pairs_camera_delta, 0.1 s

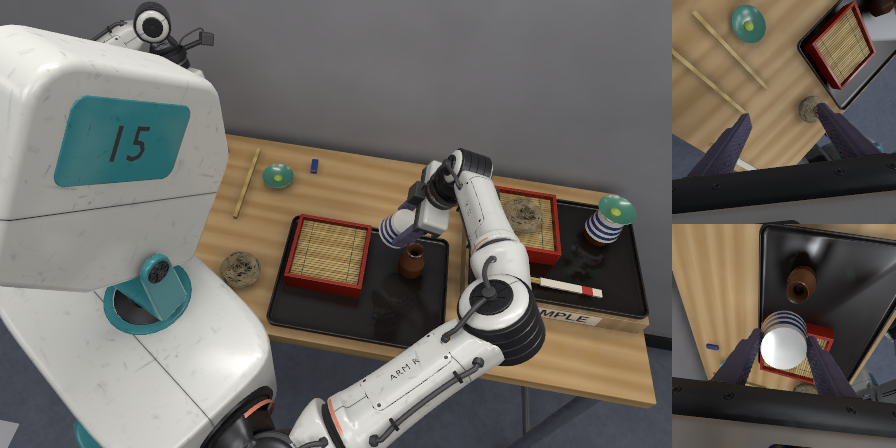R 136 3 1069, -29 34 89, -20 89 -41, 64. L -268 -169 1102, 24 75 62, 69 32 -65, 95. Base. Camera 1866, 4 -58 -82

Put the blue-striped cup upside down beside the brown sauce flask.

R: position x=+25 y=+11 z=+10 rotation rx=-8.3 ry=+5.3 rz=-12.3 grip=-10 | L: position x=+0 y=+1 z=+1 rotation rx=-0.2 ry=+0.2 rz=+0.1 | base forward=+0 left=+0 turn_left=+0.0
